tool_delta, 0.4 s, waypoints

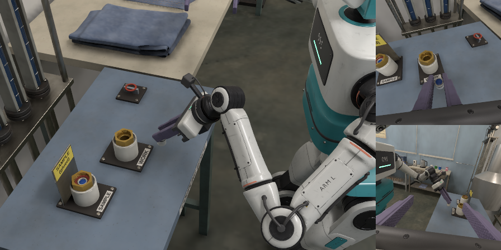R 62 652 1152, -11 20 -97, -99 0 12, 128. L -77 839 822, -63 72 30, 42 0 91, 23. Camera 940, 0 70 71, 100 1 0

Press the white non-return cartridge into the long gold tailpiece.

R500500500 L557489503510501491492
